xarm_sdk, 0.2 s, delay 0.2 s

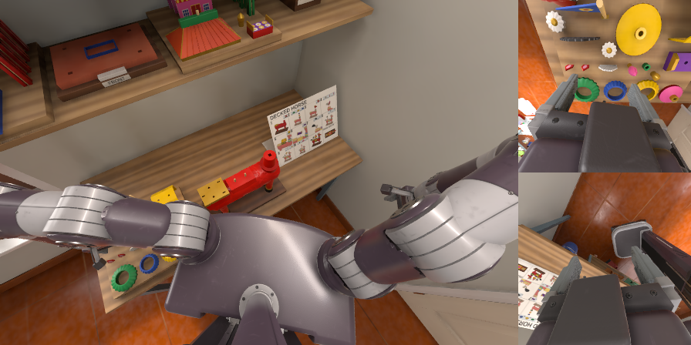R 260 -393 322, 0 -1 -100, -100 3 0, 94. L 16 571 150, -1 1 -100, 50 -87 -1, 94. Base. Camera 10 10 973, 45 8 -89, 17 -99 0
right.set_servo_cartesian([259.7, -392.9, 322.3, -179.9, -0.3, -92.0])
right.set_gripper_position(850)
left.set_servo_cartesian([15.9, 570.6, 150.1, -179.3, 0.1, 29.8])
left.set_gripper_position(850)
base.move(0.0, 0.0, 0.0)

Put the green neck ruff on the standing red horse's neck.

right.set_servo_cartesian([255.1, -391.1, 324.1, -179.7, -0.5, -92.0])
left.set_servo_cartesian([12.0, 571.9, 149.4, -179.5, -0.1, 29.8])
base.move(-1.1, 0.3, 0.1)
